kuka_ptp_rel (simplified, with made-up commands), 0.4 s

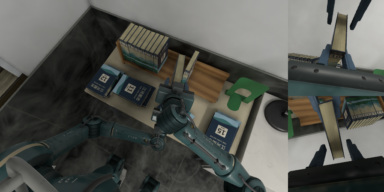R joints 76 28 -60 115 40 -89 61, 538 -49 1142, 77 22 -60, -23 97 7, 55. L joints 42 0 -79 82 -79 -86 -94, 524 -45 1059, 85 16 50, 23 -97 -7, 30. Torso joints 417. Base. Camera 262 -112 1695, 30 24 -92, 49 -87 -7

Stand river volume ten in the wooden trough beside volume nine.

R: PTP_REL {A1 1.94, A2 1.13, A3 2.98, A4 5.61, A5 3.84, A6 -5.77, A7 1.97}
R: GRIP(61.8)
L: PTP_REL {A1 0.05, A2 2.00, A3 2.47, A4 3.23, A5 5.86, A6 3.14, A7 -2.04}
L: GRIP(1.4)
